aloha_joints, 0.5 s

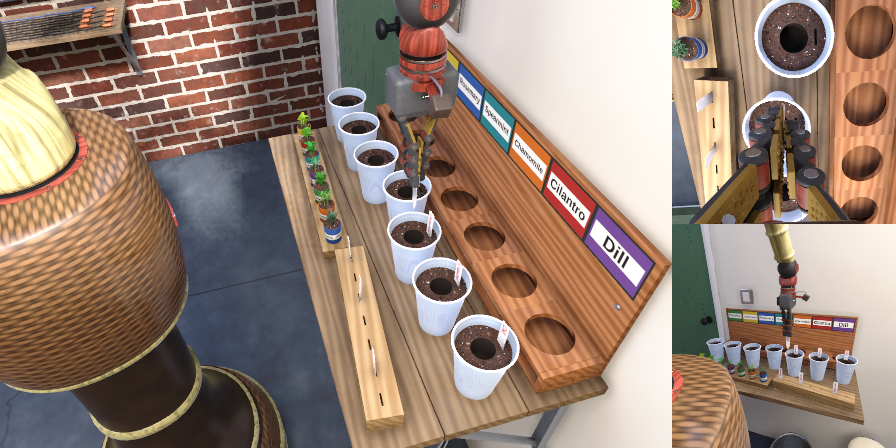R joints 24 24 31 87 0 37 -97, 571 -243 214, 0 -1 -100, 96 -29 0, 0. Torso joints 419. Base. Camera 169 -741 722, 32 64 -70, 86 -50 -6
[0.423, 0.426, 0.544, 1.514, -0.008, 0.650, -1.692, 0.00, 0.419, 0.000, 0.000, 0.000]

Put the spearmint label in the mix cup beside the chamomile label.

[0.293, 0.510, 0.512, 1.417, 0.000, 0.697, -1.596, 0.00, 0.419, 0.000, 0.000, 0.000]
